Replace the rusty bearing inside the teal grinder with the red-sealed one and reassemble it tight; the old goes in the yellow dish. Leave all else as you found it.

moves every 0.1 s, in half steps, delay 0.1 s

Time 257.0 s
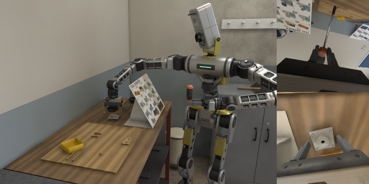C516 R453639604500600500400500508088e495562658 L561594530401500515485500401026e684577506

R500408512
R498408539
R499422571
R499454600
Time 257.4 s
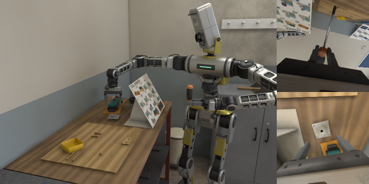C516 R453622610499600500400499508088e497558664 L561594530401500515485501401026e684577506

R498482616
R496498622
R495500624
R497500625
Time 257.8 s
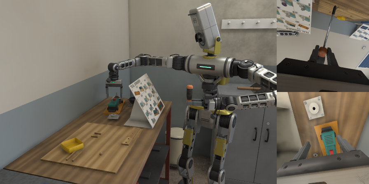C516 R452618634499600500400499508088e505558681 L561594530401500515485500401026e684577506

R497500625e546512554
R498502623e544514546
R497500620e540516538
R497500610
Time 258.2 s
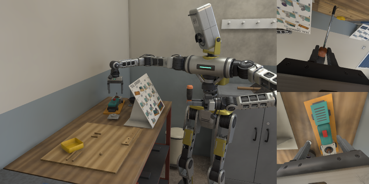C516 R451618664500600500400500508088e517561695 L561594530401500515485500401026e684577506

R497502596
R498500573
R499498549
R500500526
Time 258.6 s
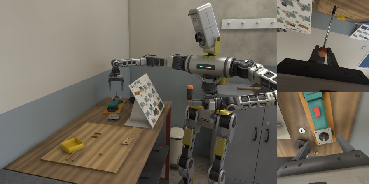C516 R451618681500600500400500508088e521562699 L561594530401500515485500401026e684577506

R499500509
hold
hold
R500518500500498500460
R500536500500498500460
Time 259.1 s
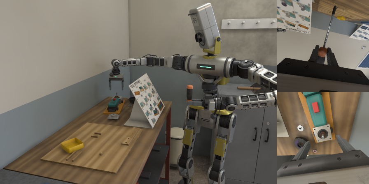C516 R451618682500600500400500508088e521562699 L561594530401500515485500401026e684577506

R500550500501498498465
R498554499
R499546502
R500534500
